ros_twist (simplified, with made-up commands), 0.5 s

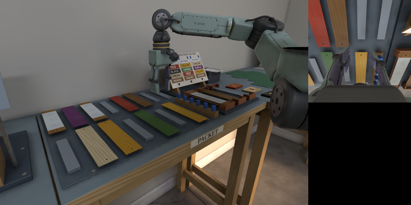R 677 17 66, -1 0 -100, 1 -100 0, 53. Base. Camera 151 440 260, 75 -55 -36, -59 -80 -1

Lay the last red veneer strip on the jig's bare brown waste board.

twist: {linear: {x: 0.122, y: 0.192, z: -0.022}, angular: {x: 0.00, y: 0.00, z: 0.00}}
gripper: {position: 0.053}
cmd_vel: {linear: {x: 0.000, y: 0.000}, angular: {z: 0.000}}
